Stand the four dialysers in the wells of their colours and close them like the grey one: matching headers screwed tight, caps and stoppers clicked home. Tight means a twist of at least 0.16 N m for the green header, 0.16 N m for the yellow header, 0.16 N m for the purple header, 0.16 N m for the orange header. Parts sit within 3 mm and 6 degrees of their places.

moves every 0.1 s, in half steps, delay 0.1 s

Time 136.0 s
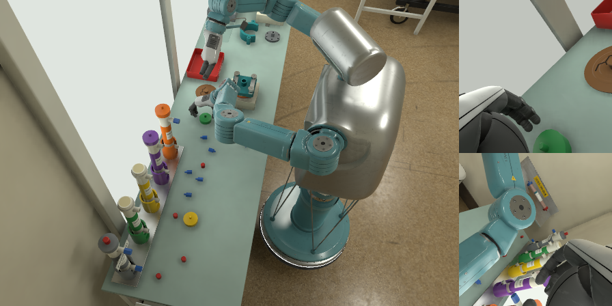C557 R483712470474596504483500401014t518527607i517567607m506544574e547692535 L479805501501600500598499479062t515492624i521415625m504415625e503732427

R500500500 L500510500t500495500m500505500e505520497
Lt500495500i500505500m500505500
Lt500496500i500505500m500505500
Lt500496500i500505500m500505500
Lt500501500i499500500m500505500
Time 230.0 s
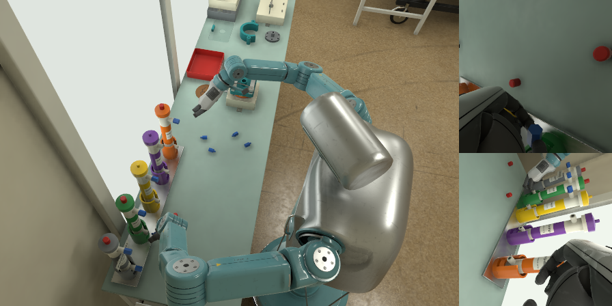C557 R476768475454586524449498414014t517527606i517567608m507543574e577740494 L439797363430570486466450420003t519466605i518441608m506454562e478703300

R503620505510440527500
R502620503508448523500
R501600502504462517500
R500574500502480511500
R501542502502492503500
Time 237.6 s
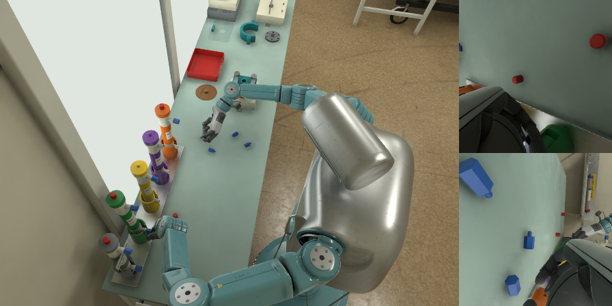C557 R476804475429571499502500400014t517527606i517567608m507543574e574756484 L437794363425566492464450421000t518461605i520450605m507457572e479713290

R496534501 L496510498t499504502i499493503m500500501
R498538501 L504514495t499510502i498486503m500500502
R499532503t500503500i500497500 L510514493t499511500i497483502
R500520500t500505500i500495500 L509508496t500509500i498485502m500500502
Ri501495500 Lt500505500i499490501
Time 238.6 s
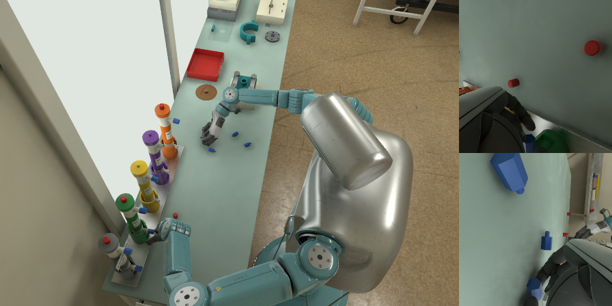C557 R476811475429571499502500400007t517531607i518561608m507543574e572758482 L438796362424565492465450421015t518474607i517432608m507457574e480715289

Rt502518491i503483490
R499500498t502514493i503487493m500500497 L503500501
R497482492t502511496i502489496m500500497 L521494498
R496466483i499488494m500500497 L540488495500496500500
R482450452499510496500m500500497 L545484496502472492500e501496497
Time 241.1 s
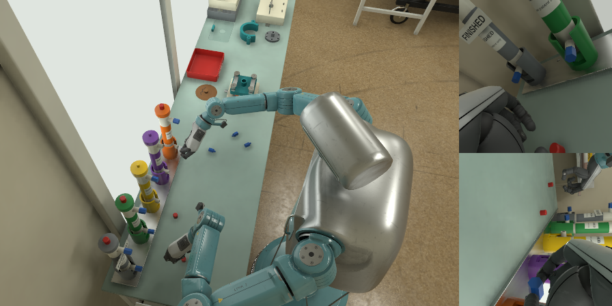C557 R458797451438578512481499402003t518534606i519559608m507545562e560754478 L465801346501600499587499550015t518474607i517432608m507457574e484736289

L502512499
hold
L500500500500500500500
hold
R496500501501504504500
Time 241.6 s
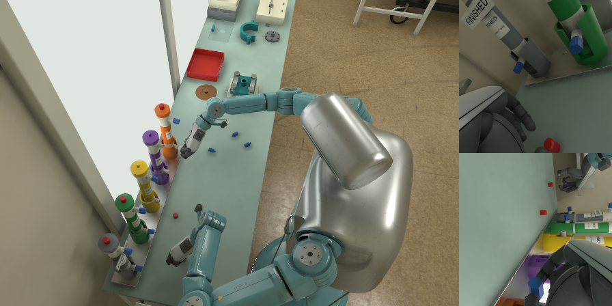C557 R458797451438578512481499402003t518534606i519559608m507545562e560754478 L465804346500600500584500554015t517474607i517432608m507457574e484737290

R492498503503508508500
R492498503504510509500
R489498502502510511500
R483500504
R476500507501502504500
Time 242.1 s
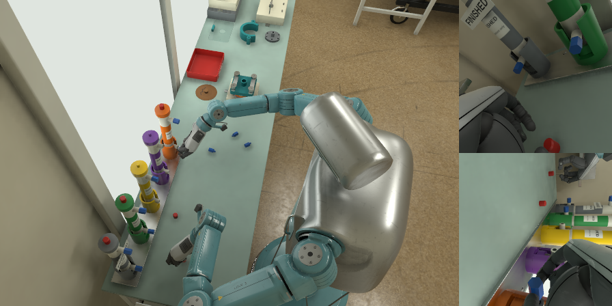C557 R455797452434573518474499404003t518534606i519559608m507545562e561755478 L465803346500600500584500554015t517474607i517432608m507457574e484737290

R482498505
hold
R498500501
hold
Ri501491495
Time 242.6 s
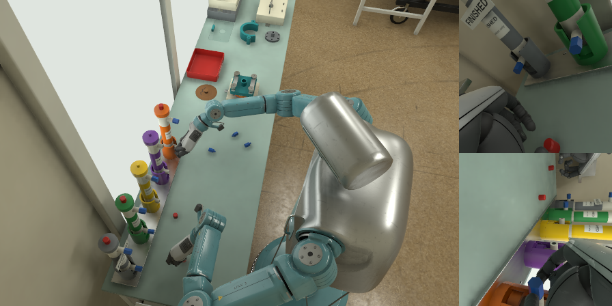C557 R452797453433572518473499404003t518534606i519559608m507545562e559755476 L465803346500600500584500554015t517474607i517432608m507457574e484737290

R500500500t500508496i502489494
Rt500507497i502491495
Rt500503499i501496498
Rt500499500i499500500
Rt500499500i499501500
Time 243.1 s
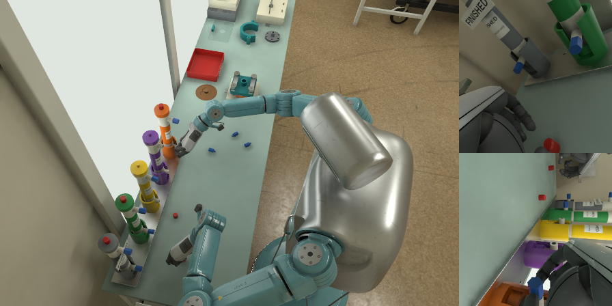C557 R452797453433572518473499404004t518533606i518560608m507545562e559755476 L465803346500600500584500554015t517474607i517432608m507457574e484737289

Rt500498500i500502500
Rt500497500i500502499
Rt500495500i500505500m500500501
Rt499495501i499506500m500499505
Rt499497500i499504500m500499506
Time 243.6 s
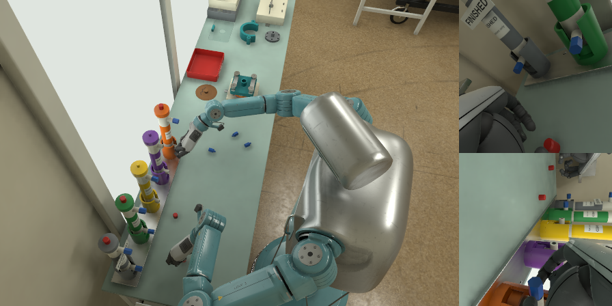C557 R452797453433572518473499404012t518528606i518565608m507545564e559755476 L465804346500600500584500554015t518474607i517432608m507457574e484737289

R509500496t499499500m500500506
R523500492m499500506
R532500491m499499505
R532500491t500502500i500499500m500499504
R520500494t500505500i500495500
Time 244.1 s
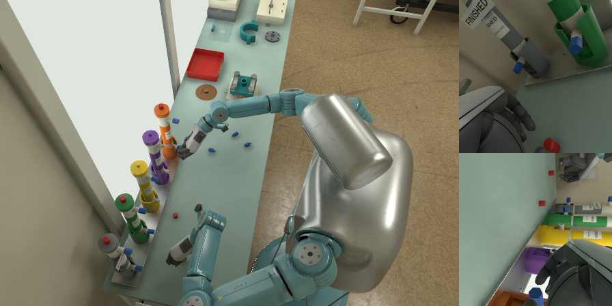C557 R458797451433572518473499404013t517527606i517567608m506543573e564756479 L465803346500600500584500554015t517474607i517432608m507457574e484737289

hold
Ri500495500m500500501
Rt500502500i500495500
Ri500495500
Rt500502500i500495500
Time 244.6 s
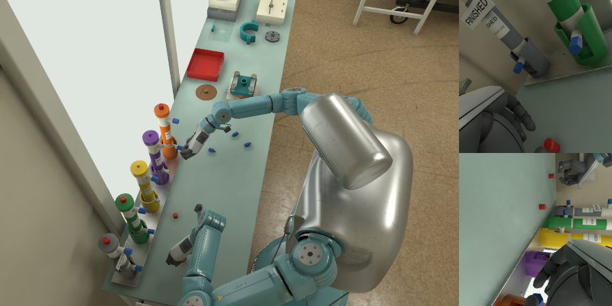C557 R459797451433572518473499404004t517532606i518559608m506543574e565756480 L465803346500600500584500554015t518474607i517432608m507457574e484737289

Rt500503500i500495500
R498500501t500503500i500495500
R497500502t500503500i501495500
R492500503t500503500i500496500
R489492502t500503500i500497499
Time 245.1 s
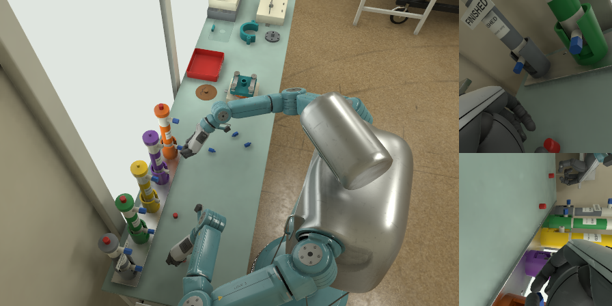C557 R458797451433572518473499404000t517536606i519553608m506543574e564756479 L465803346500600500584500554015t517474607i517432608m507457574e484737290

R487482502t500503500
R485482503500500500500t500504500
R484492506
R484502506t499503500
R483500507t499500500i500498500
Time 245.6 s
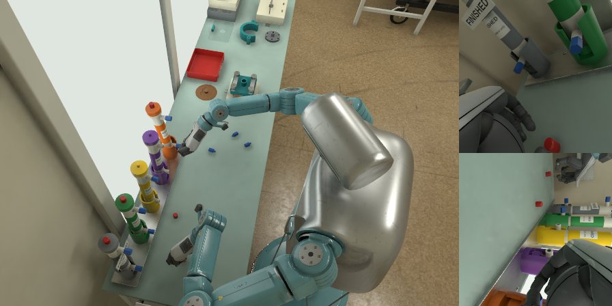C557 R456794451433572518474499404000t519540606i519552607m506543574e562755479 L466803346500600500584500554015t518474607i517432608m507457574e484737290

R479500509t500510494i502490494m500500498
R476500511t501518487i504482487m500500497
R476500511t502523483i505479484m500500497
Rm500500497
Rt501522484m500500497
Rm500500497
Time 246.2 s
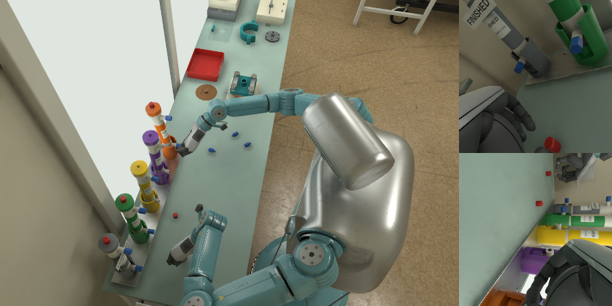C557 R456795451433572518474499403000t521541605i520550605m507543570e561755478 L466803346500600500584500554015t517474607i517432608m507457574e484737290

hold
R487502509t500517489i503486490 L496516501
R494508506t498503497i500501498m500500502 L493532500
R504512502t497490502i498514502 L494538502
R512514499t497487501i498517503 L497534502t500498500i500502500
R513510498t498485503m500500502 L498522501t500495500i501505500
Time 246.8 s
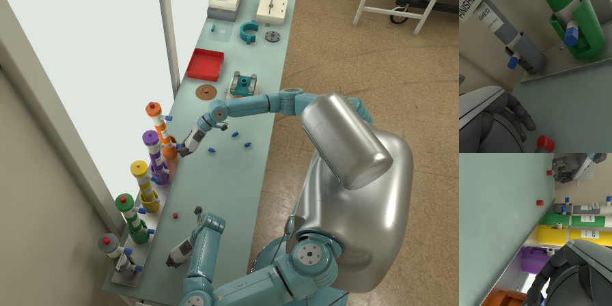C557 R456796451433572518473499404000t519538604i519558606m507543570e563756479 L465809346500600499584500554015t517474607i517432608m507457574e485740290

Rt499490502i499506501m500500504 L500510500i501505500
Rt499496501 Li501505500
L500502500500498500500i500505500
L500500500t500499500i500505500
Lt500498500i500505500
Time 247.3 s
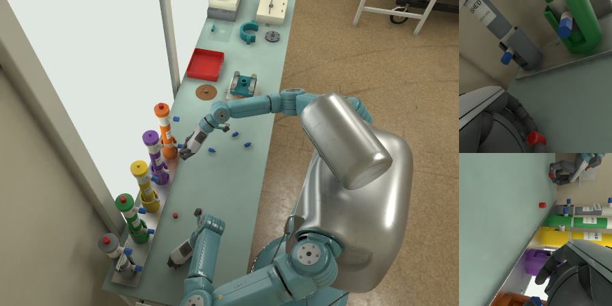C557 R458797451433572518473499404015t517526607i517567608m507543574e564756479 L465812346500600500584500554006t517469607i518439608m507457574e485741291

Lt500496497i501505497m500500499
Lt501489494i502511493m500500497
Rt500501500 Lt502482489i504516488
R512496497 L502486503m500500497
R535486491500502500500 L504462509t502484492i503516491m500500497e491480501
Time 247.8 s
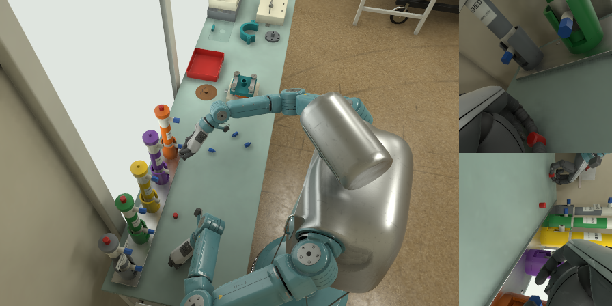C557 R458797451433572518473499404014t517526607i517567608m507543574e565756479 L465811346500600500584500554004t517468606i518441608m507457572e485741291

R553484489499512496500 L512442528502502499500t502488494i503513493m500500497e487476516
R558486490498528489500 L526430554502506499500m500500497e482482541
R562492495493546486500 L524424573500508500500m500500497e473468564
R564496506488562482500 L507418579500508500500t502487493i499514491m500500497e465432578
R563498516485574481500 L484410578500508500500i498513492m500500497e468398574
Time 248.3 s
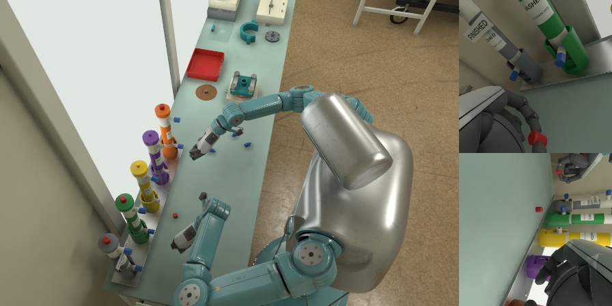C557 R473794450446578531450500414014t517527607i517567608m507543574e577759483 L469794359500600501586500551003t517467606i523441609m507457567e478731303

R561498520481580482500 L464402569500510500500t502489494m500500497e479378562
R557500520477582484500 L450396562502512499500i502513492e491386544
R555502521477582487500 L439394557502514499500m500499498e500416529
R553502522476582489500 L434394553502514499500e505438526
R552502523474582493500 L432394550500512500500e507446529
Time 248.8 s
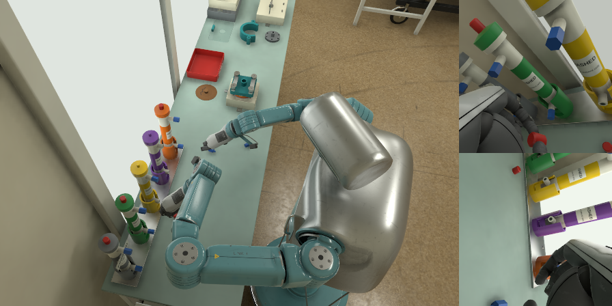C557 R491794456486591540405499470014t517527607i517567608m507543574e582769475 L457767376500600501591499541004t518467607i518441609m507456563e476705315

R554504524474582498500 L431396551500512500500e509454535
R557508525474582500500 L429400552503512501500t502487493i503514491m500499500e510458541
R561508527474580505500 L431406548503510501500e513460549
R564512527475580509500 L436418545501506502500t502484491i504516489
R569518528477580513500 L446442538501504502500t501482489i504518487
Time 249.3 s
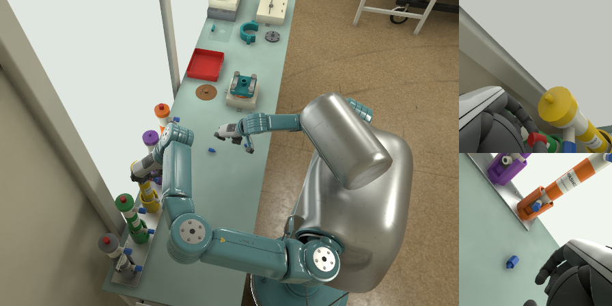C557 R507795462507598517410499545014t517527607i517567608m507543574e590777466 L438740390502600502595498532005t519467607i518441609m507455563e479693327

R574528528481576515500 L460476527t502479487i505521485
R564536525487562513500 L477498515t502477485i505522483
R544544516491540508500 L490504507t502478486i505522484
R525538510496520505500 Lt501481489i504519487m500500498
R511520502 Lt501485492i503516490
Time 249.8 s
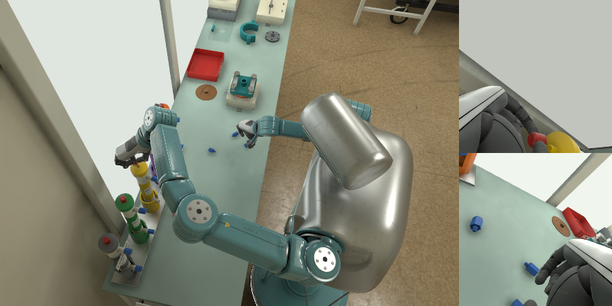C557 R522803467500600500446500584014t517527607i517567608m507543574e603781459 L431734395501600502595498531005t518467607i518441609m507455563e481693333

R503506501 Lt501489494i503513492
Li502513492
Lm500500501
L503502501497500499500
L505506504492500498500
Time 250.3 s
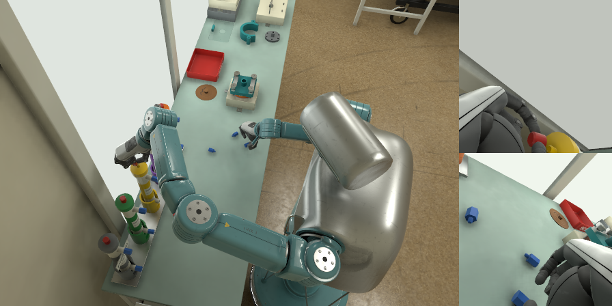C557 R524805468500600500448500585014t517527607i517567608m507543574e605781458 L431735395501600502595499531005t517467607i518441608m507455561e481693334

L507508507488502496500
L507508507486502497500
L505512504489500498500
L502522503
L501522502
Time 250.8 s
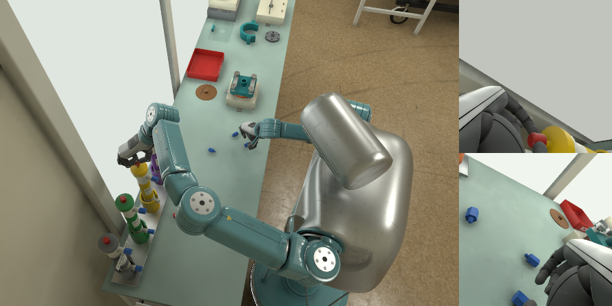C557 R524805468500600500448500585014t517527607i517567608m507543574e605781458 L432737396503600493595499530005t518468607i518441608m507455562e482694339

hold
Lt502487493i503514492
Lt502484491i503516490
Lt502482489i504518488
L498506501t503478487i505521485
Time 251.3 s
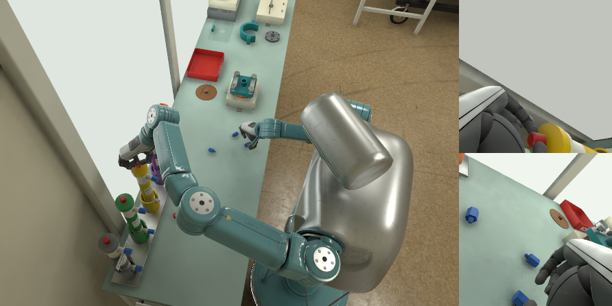C557 R524805468500600500448500585014t517527607i517567608m507543574e605781458 L432739396503600492595499531005t518467607i518441608m507455562e482695339

L498508501t504476484i505523482
Lt502487493i502513492
L500508500t501500500i501500500
Lt501501500i501499500
Lt500502500i500498500
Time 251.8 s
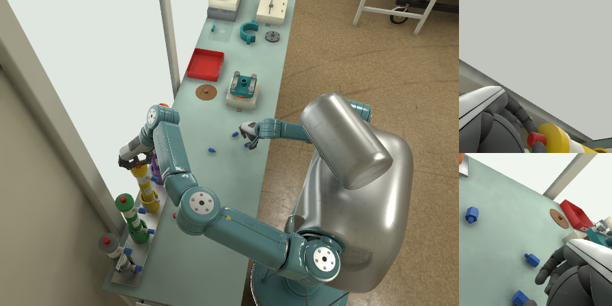C557 R524805468500600500448500585014t517527607i517567608m507543574e605781458 L432740396503600492595499530005t517467607i518440608m507455562e482696339

Lt500503500i500498500
Lt500504501i500497500
Lt499506501i499493500m500501504
Lt499503500i499495500m500501506
L500494500t500501499
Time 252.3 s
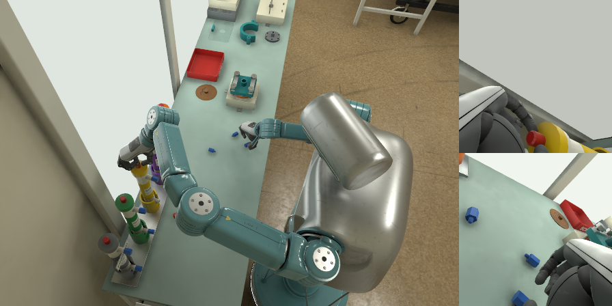C557 R524805468500600500448500585014t517527607i517567608m507543574e605781458 L432740396503600492595499530013t517473608i518435608m507455564e482696339

L500484500m500500506
L503476501m500500506
L503476501
L502482499t500495500i500506500m500501503
hold
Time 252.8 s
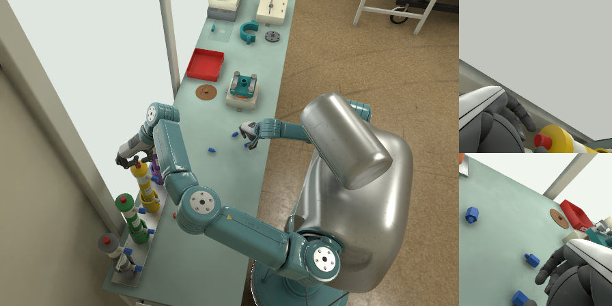C557 R524805468500600500448500585014t517527607i517567608m507543574e605781458 L433736396503600492595499530014t517473607i517433608m507456573e483694339

L500500500
Lt500498500i501506500
Lt500498500i501506500
Lt500498500i501506500
Lt500497499i500506499
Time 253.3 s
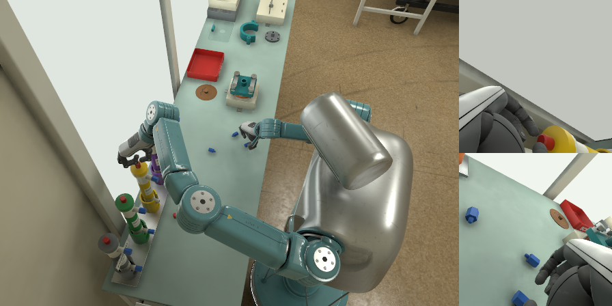C557 R524805468500600500448500585014t517527607i517567608m507543574e605781458 L433735396503600492595499530003t517468607i519443609m507457574e483694339

Lt500496499i500505499
L500502500t500496500
L500508500t500497500i500502500
L499510498t500497500
L499510498t500496500
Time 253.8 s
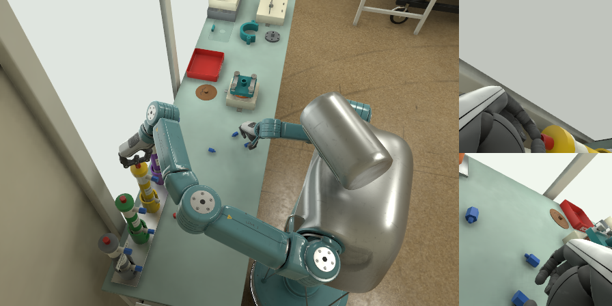C557 R524805468500600500448500585014t517527607i517567608m507543574e605781458 L433736396503600492595499530000t517463606i519448608m507457574e483694339

L500514500t500496500
L501518502t500496500
L500522500t501497498i501503499
L500526500t502488492i502512492m500500498e499504498
L500526500t504479485i504519486m500500497
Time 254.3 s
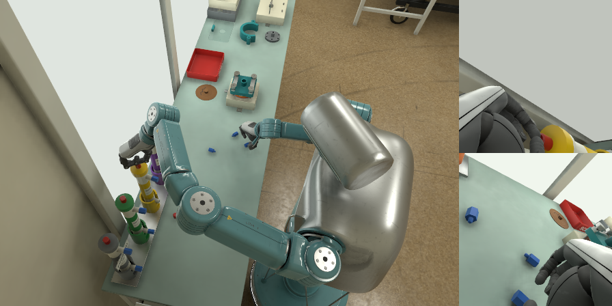C557 R524805467500600500448500585014t517527607i517567608m507543574e605781458 L433737396502600493595500531000t517460606i519449607m507457574e482695339

Lt504477483i504521484m500500497
L501524502m500500497
Lt504478484m500500497
Lm500500497
R497510499 L501522502t504480487i504518487
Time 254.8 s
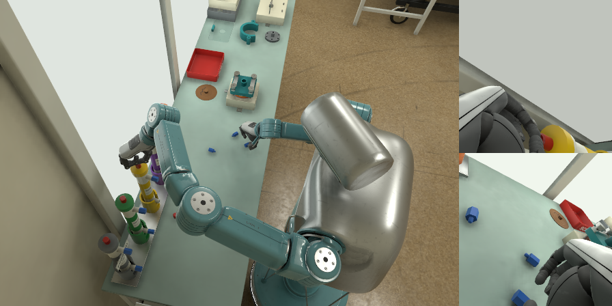C557 R524805467500600500448500585014t517527607i517567608m507543574e605781458 L432737396502600493595500531000t518459604i520449606m507457568e482694339

R496524498499502498500 L501514502t502492496i501505496m500500502
R498534497 L501508502t500508501i498489501
R499532498 L501502502t500513501i498483502m499500506
R500524500t501505500i501495500 L500496500t499514502i497483503
R500512500 Lt499510502i497487503
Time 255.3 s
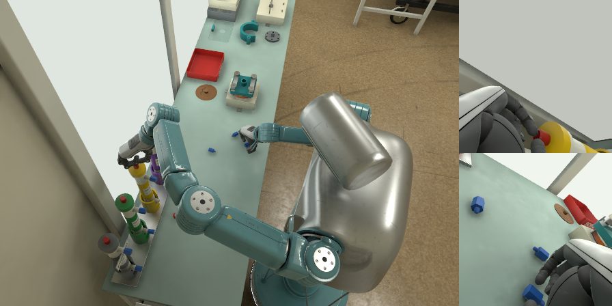C557 R523812467500600500449501586014t517527607i517567608m507543574e606782456 L433737396503600493595499531005t518467605i519439606m506457572e483694339

R500504500i501495500 Li498492502
Ri500495500 Li498494501
Rt500501500i500495500 Li499496501
Rt500500498i500497498 Li499498501
Rt501509495i502491494m500500498 Li499500501
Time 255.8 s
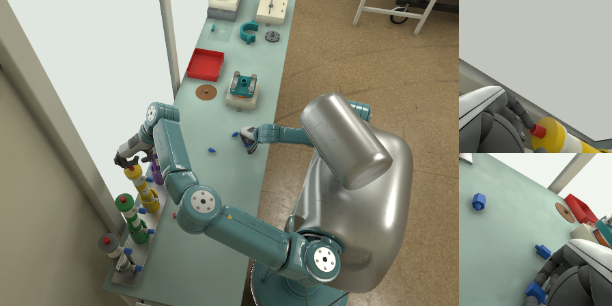C557 R524813467500600500449500586006t518530607i518560608m507543574e607782455 L433736396503600492595499530017t517474607i517428607m506457574e483693339

Rt501516491i503486490m500500497 Li499501501
Rt502517491i503485491m500500497 Li499501501
R499494498t502518491i502484492m500500497 L500496500i499501501
R496474498500498500500m500500497 L500474500i499501501
R492460496500486500500m500500497 L502456503500502500500i500502500
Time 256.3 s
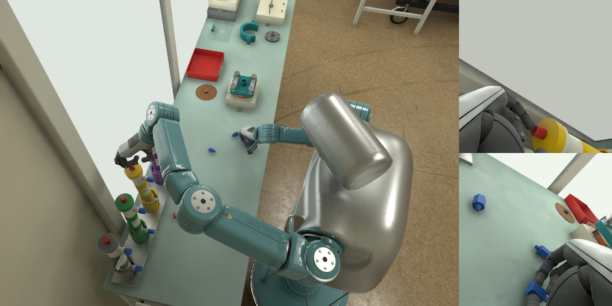C557 R523810467500600500448500585002t517533606i520558607m507543569e606782456 L432734396503600492595499530016t517475607i517430609m506457574e483692339

R487466492500464500500t503518490m500500497e502478539 L504454509500508500500
R483482489500444500500 L505464526501518502500t500505500i500496499
R478496488500432500500i503483490m500500497 L510480556503532501500t499511501i499490500
R478506488500428500500 L516492583506548501500t498515509i498485509
R481516489498430501500 L520502602507564500500t499512510i499491509
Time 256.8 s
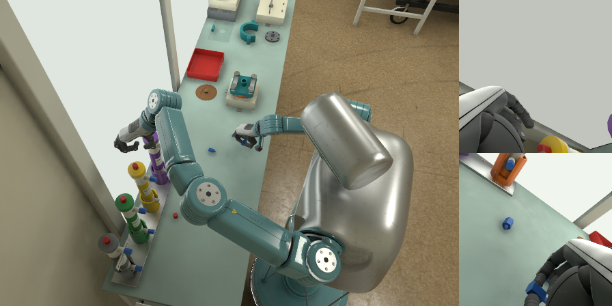C557 R519806464501600501417500555002t518534606i518558607m507544566e608776466 L434726404502600493599499512026t516481608i516424609m506457574e485689343

R484524491498442501500m500501498 L520512602507568500500i499493507
R489532495498464501500 L516524583506560501500e504520521
R496530498498484501500t501511494i502489494m500500499 L510538556506548501500t499501501e495520503
R499516498t500502499i500498499m500499501 L503558527506542498500
Rt500499500i500501500 L499568506505534497500t500501500
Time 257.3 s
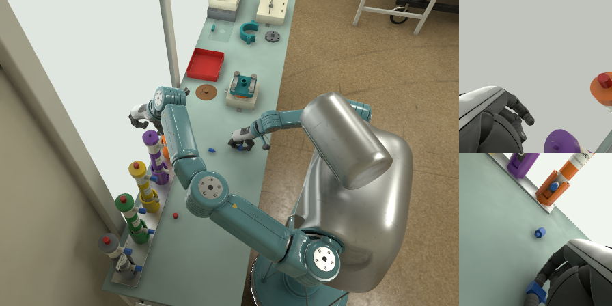C557 R516812463500600500402500521003t518533606i518559607m507544564e611770474 L438734426499600498590500456040t515491617i515415618m506457574e486696348

Rt500498500i500501500 L499568498503522498500
Rt500498499i500501499 L500552500503512501500t500496494i500505493
Rt500497499i500502499 L500528500t500495492
Rt499494500i499507500m500500503 L500510500500500500500t500495493i501505493
Rt499494501i499507501m500500506 Lt501496494i501504495
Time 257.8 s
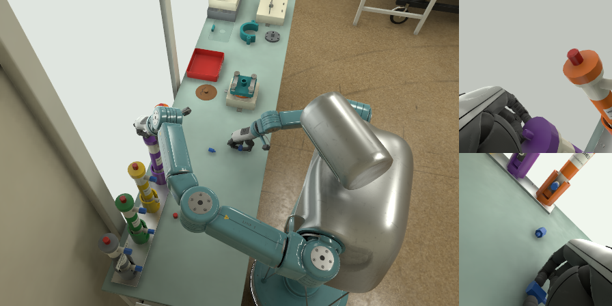C557 R516812463500600500402500522008t518530606i518562607m507543564e611770474 L438745426499600500584501446034t515487611i515420611m506457574e482703343

R500496500502500499500t499497501i499505501m500500506 L500500500t501496497i501504497
R500482500508500497500i500501500m500500506 Lt500499501i500502500
R500474500521500496500t500501500 Lt500491501i501510499m500500498
R501478497542500491500m499500503 Lt501482499i503518496m501500497
R499484496556500487500 Lt501478495i503520493
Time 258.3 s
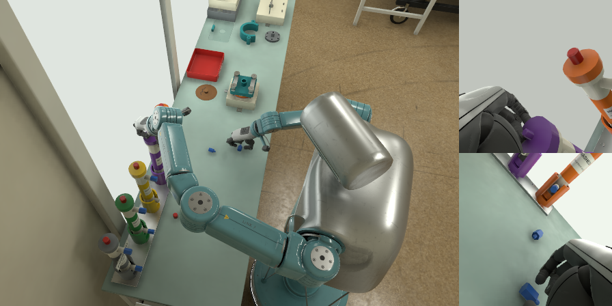C557 R516808463504599517402500521014t518526607i517567607m506543573e607771473 L438745426499600500585500447029t515484610i516423609m506457572e482703344

R498486497562500485500 Lm500500497
R498488497559500487500 Lt502479494m500500497
R499490498547500491500 Lm500500497
R501492502532500493500 Lm500500497
R501496502
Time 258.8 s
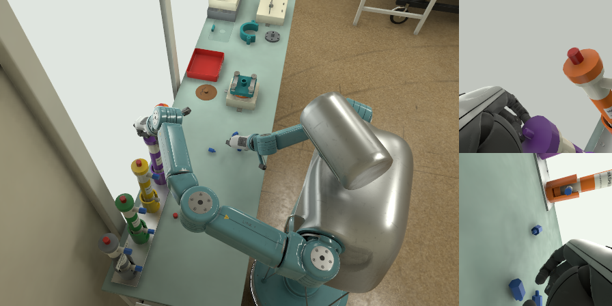C557 R516805464513580559402500522014t518526607i517567607m506543574e596776467 L438745426500600500585500447028t515483609i516423609m506457568e482703344

R500500500503500498500 Lm500500497
hold
R500500500500500500500
Lm500499498
hold
